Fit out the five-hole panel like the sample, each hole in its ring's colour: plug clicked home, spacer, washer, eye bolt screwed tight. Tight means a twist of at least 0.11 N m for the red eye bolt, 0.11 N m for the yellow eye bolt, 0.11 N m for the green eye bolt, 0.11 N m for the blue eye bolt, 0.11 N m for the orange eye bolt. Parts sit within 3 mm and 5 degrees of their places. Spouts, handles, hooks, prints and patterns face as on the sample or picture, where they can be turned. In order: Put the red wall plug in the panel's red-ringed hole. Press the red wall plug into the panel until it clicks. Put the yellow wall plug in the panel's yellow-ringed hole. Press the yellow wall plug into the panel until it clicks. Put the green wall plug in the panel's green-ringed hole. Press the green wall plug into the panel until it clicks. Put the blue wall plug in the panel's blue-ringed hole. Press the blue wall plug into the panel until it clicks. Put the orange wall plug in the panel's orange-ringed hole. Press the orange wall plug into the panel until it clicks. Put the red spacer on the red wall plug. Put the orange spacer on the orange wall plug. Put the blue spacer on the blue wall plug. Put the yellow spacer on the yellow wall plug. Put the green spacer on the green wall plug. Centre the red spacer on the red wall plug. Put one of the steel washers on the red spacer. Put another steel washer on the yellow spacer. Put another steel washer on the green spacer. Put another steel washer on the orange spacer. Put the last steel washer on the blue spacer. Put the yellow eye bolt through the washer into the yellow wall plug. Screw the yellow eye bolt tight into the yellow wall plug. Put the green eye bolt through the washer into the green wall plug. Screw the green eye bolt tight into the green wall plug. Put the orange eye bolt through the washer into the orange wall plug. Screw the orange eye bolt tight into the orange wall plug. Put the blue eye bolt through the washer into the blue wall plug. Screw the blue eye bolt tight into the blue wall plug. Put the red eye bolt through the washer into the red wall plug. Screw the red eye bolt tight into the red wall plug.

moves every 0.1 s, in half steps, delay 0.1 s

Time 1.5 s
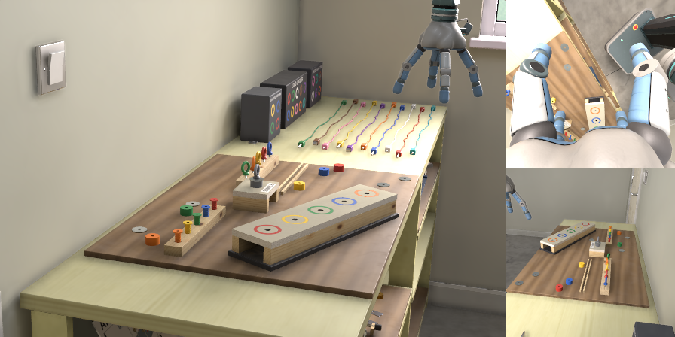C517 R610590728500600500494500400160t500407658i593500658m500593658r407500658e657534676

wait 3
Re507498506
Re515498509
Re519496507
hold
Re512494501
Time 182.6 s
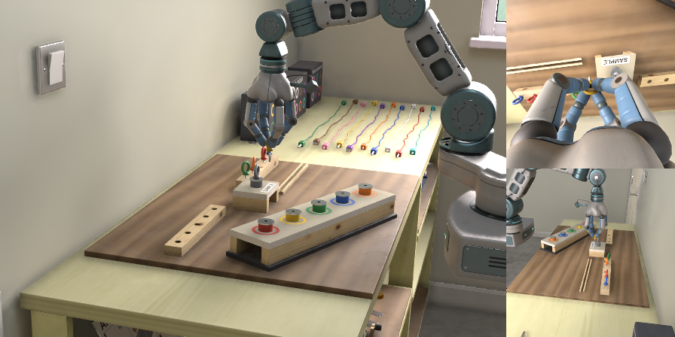C517 R512619706499600502406500467011t500484656i516500657m500514657r486500657e581536686

R515496398497510499500
R515496398498510501500
R515496398500510500500
R515496398499512498500
R515496398497512499500
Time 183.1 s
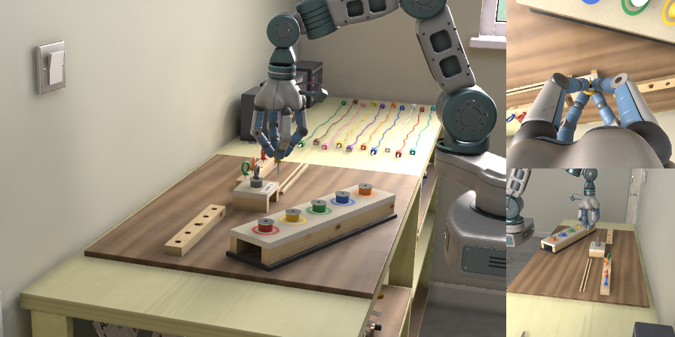C517 R516618679499600501403499477011t500484656i516500657m500514657r486500657e586531676

R516496400497510499500
R516496400499510498500
R515496398499512498500
R515496398497512499500t500505498i489499494
R514496406498510501500
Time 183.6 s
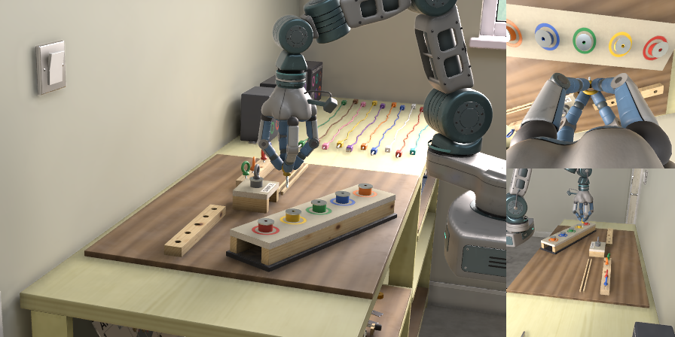C517 R520617651500600501401500488011t500484656i516500657m500514657r486500657e587530667

R513496415500508500500
R510498436499506498500
R506498460499506498500
R502500481
R501500493498500501500
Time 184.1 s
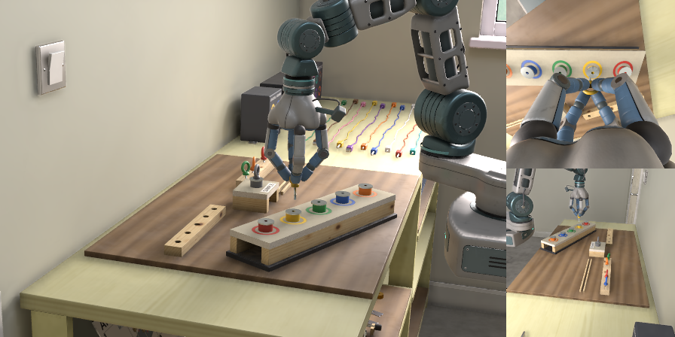C517 R522616634500600501400500495011t500484657i516500657m500514657r486500657e585529662

hold
hold
hold
hold
R498508501
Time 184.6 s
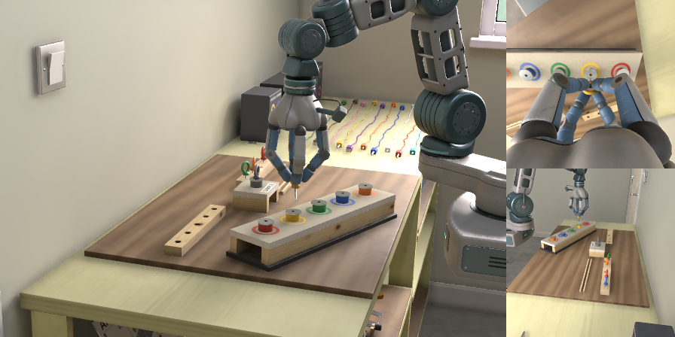C517 R523616633500600500400500495011t500484657i516500657m500514657r486500657e585529662

R498516501499502503500
R498520501i490499494r510499495
R501522502500502504500e499508503
R501524502499500503500
R501522502
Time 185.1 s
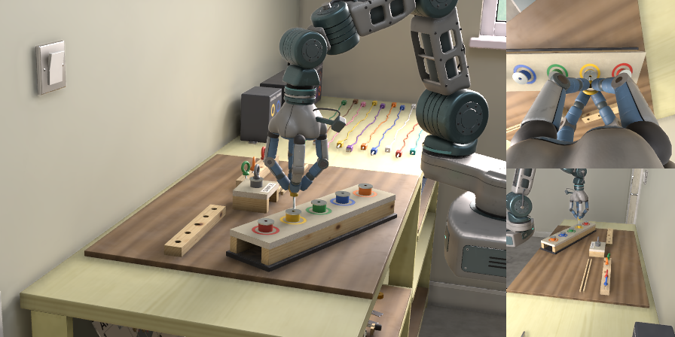C517 R522622634498600500400497496011t500484657i516500656m500514657r486500657e585531662

R497520499
R500520500i489499495r510499495
R501516502
R500510500i490499495r510499495
R500506500i489499495r510499495
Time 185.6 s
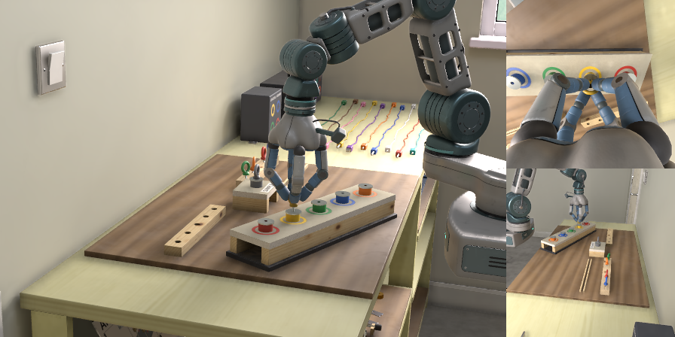C517 R522627634498600499400498496011t500484657i516500656m500514657r486500657e583531662

R500502500i489499495r510499495
Ri489499495r509499495
Ri489499495r509499495
Ri489499495r509499495
R500502500i489499494r509498495
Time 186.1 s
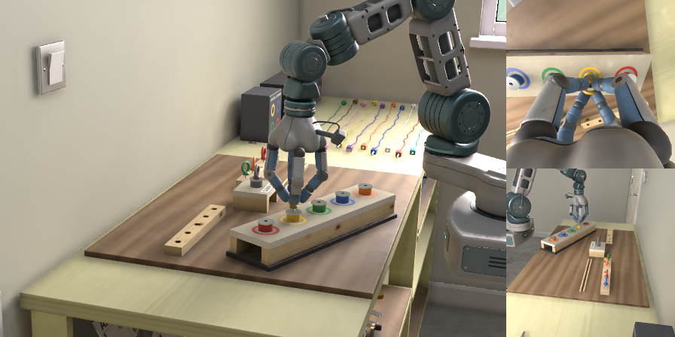C517 R522627634498600499400497496011t500484657i516500657m500514657r486500656e583531662

R500504500i489498494r509498495
R500504500t500506497i489498494r509498495
R498502501500504500500i490498495r509498496
R498502501500522500500i490498495m501490495r509498496
R498502501500544500500i489498495m501490495r509498496
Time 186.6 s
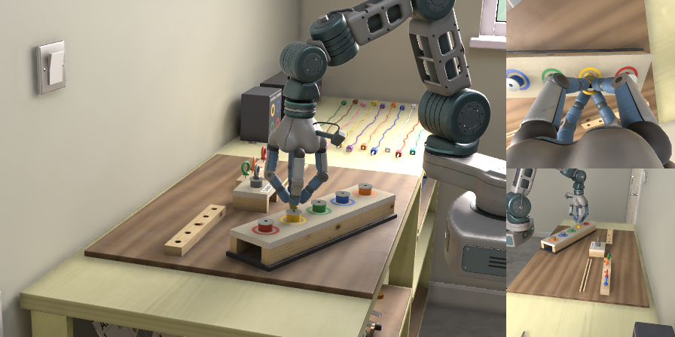C517 R522627633497600499400497502011t500484656i516500656m500514656r486500656e583531662

R501502502500568500500i489498494r509498495
R501502502500586500500i489498494r509498495
R501502502500594500500i489498494r509498495
R501502502500594500500i489498495r509498496
R501502502500594500500i489498495r509498496
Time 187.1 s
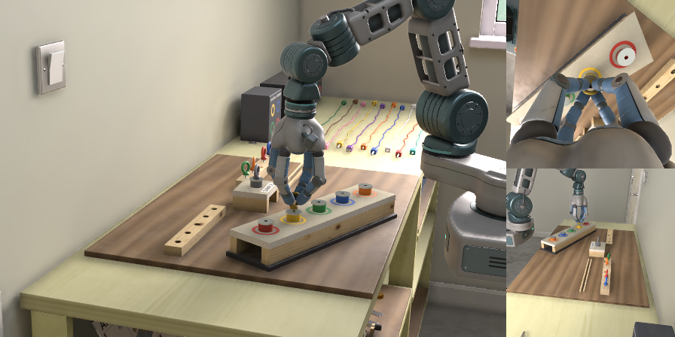C517 R522627634497600501429497571011t500484656i516500656m500514656r486500656e583531661

R501502502500594500500i489498494m501491495r509498495
R501502502500594500500i489498494m501491495r509498495
R501502502500594500500i489498494m501491495r509498495
R501502502500594500500i489498494m501491495r509498495e496506500
R503502501500594500500i489498495r509498496
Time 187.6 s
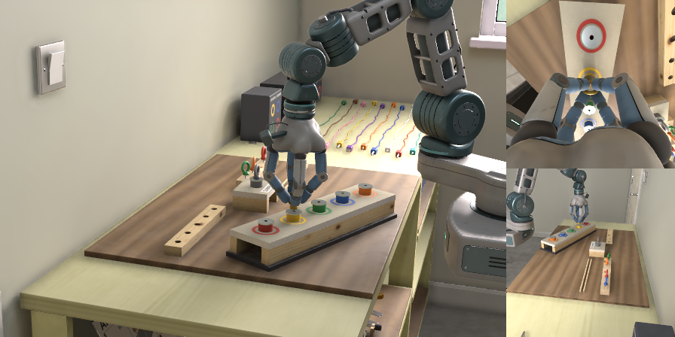C517 R522627633499600503509497600011t500484656i516500656m500514656r486500656e582531660

R503502501500594500500i489498495r509498496
R503502501499590498500i489498495m501491496r509498496
R503502501500576500500i489498495m501491496r509498496
R503502501500558500500i489498494r509498495
R503502501500532500500i489498494m501491495r509498495
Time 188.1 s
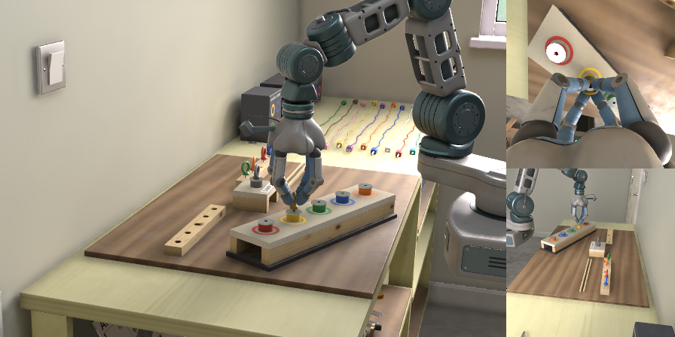C517 R523627633501600502574498567011t500484656i516500656m500514656r486500656e581531659

Ri489498494m501491495r509498495
Ri489498494m501491495r509498495
Ri489498495m501491496r509498496
Rt500505498i492498496m501493497r507498497
R503502501501498497500t500502499i497499499m500498499r502499499
R503502501499494498500t500499500i501500500m500501500r499500500
R501502502498490501500t500497500i503500500m500503500r497500500
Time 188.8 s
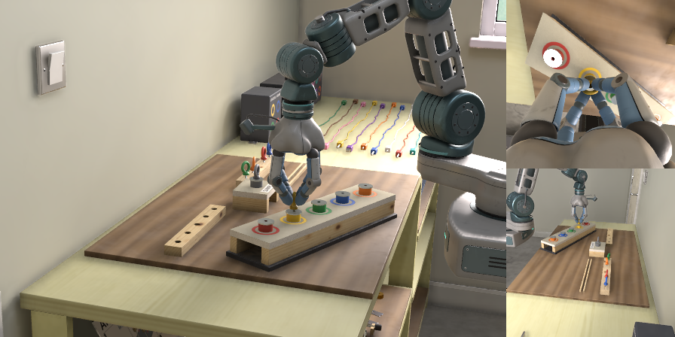C517 R523627633501600502576498564013t500483657i517500657m500515657r485500657e581531659

R500502500496484502500t500495500i505500500m500505500r495500500
R499502498496466502500t500489500i512500500m500513500r487500500
R499500498498446501500t500488500m500514500r489500500
R500498500500420500500t500493501i507500501r492500501
R498500501500400500500t500499501i502500501m500504501
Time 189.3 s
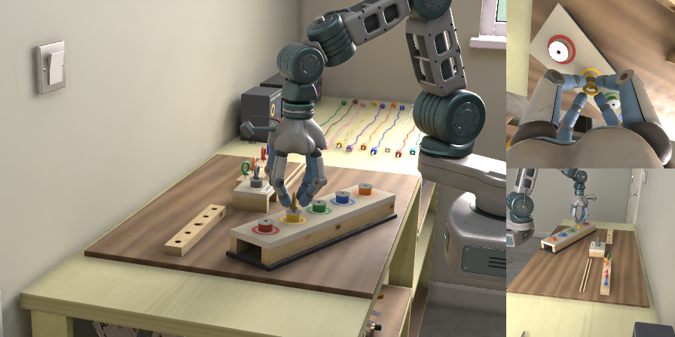C517 R523628633500600500552500585036t500472657i527500657m500527657r474500657e581531660

R498500501500392500500m500500501
R500500500500390500500t500501500
R502500499500388500500
R500500500500388500500m500499500
R500500500500388500500
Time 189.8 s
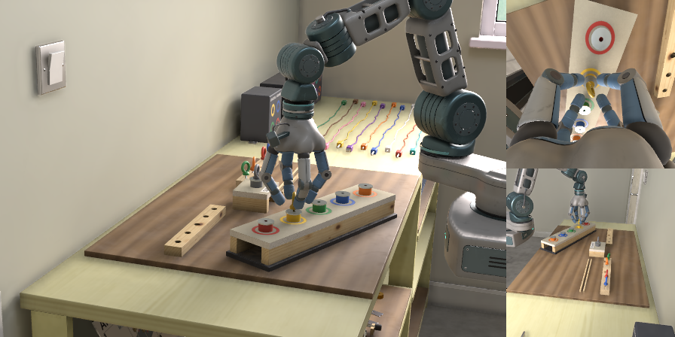C517 R523628633500600500455500589038t500472657i528500658m500529658r472500658e582531660

R500498500500388500500e500508504
R500498500500388500500
R501500502500390500500
R499502498500390500500
R500500500502388499500
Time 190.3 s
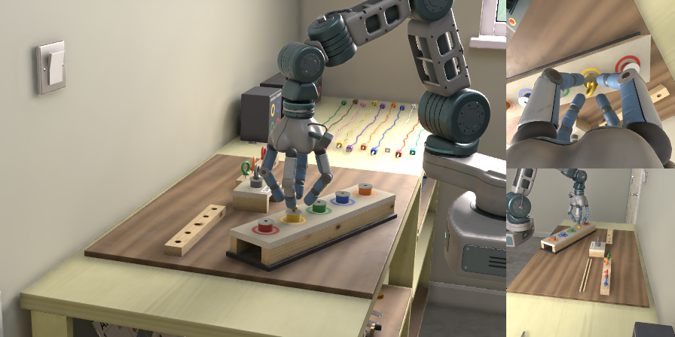C517 R522628633500600500400500506037t500472657i528500658m500528658r472500658e582532661

R501500502502388499500
R500500500500388500500
R499500498500388500500
R500500500500390500500
R500500500500390500500
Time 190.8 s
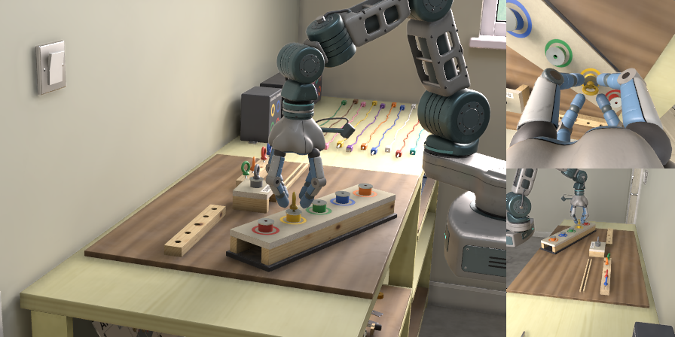C517 R522628633500600500444500417037t500472657i528500658m500528658r472500658e582532661

R500500500500388500500
R500500500502388499500
R500500500502388499500
R500500500500388500500e504508505
R500498500500390500500
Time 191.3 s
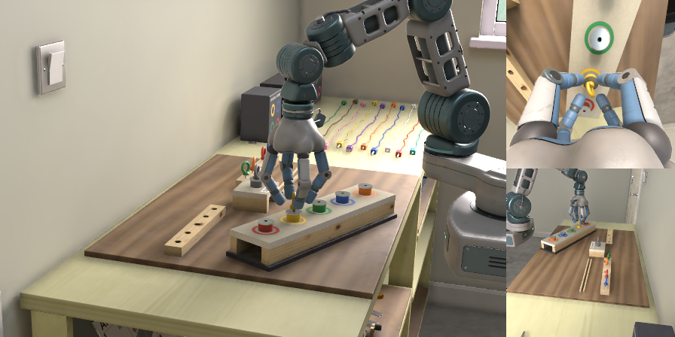C517 R522628633500600500544500410037t500472657i528500658m500528658r472500658e582533661

R501498502500390500500
R499500498500392500500t500505500i495500500m500495500r505500500
R500502500500410500500
R501500502500434500500t500505500i495500500m500495500r505500500
R500500500500466500500t500505500i495500500m500495500r505500500
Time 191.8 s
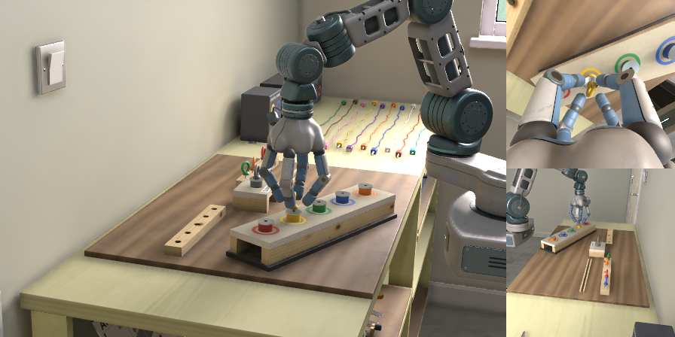C517 R522628633500600500598500481029t500476658i524500658m500524658r476500658e582533661

Rt500505500i497500500m500495500r501500500
R502500499500502500500t500505500i499500500m500495500
R500500500500508500500t500505500i500500499m500495500
R500500500500532500500t500505500m500495500
R500500500500562500500t500505500m500495500
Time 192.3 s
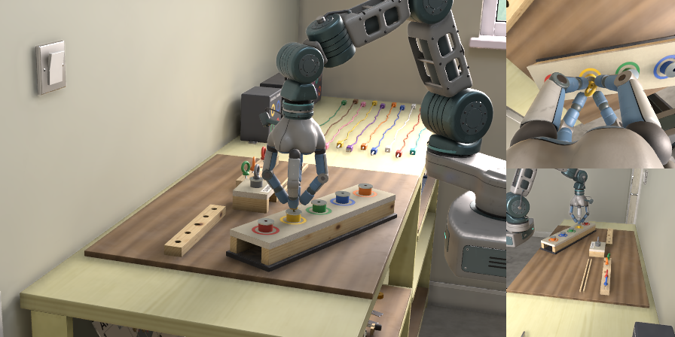C517 R522627633500600500599500485016t500483658i524500658m500518658r476500658e582533661

R500500500500588500500t500505500m500495500
R500500500500604500500t500505500m500495500
R500500500501610502500t500505500m500495500
R500500500500610500500t500502498i498500499m500497498r503500498
R500500500500612500500t500504497i493500498m500493496r508500497
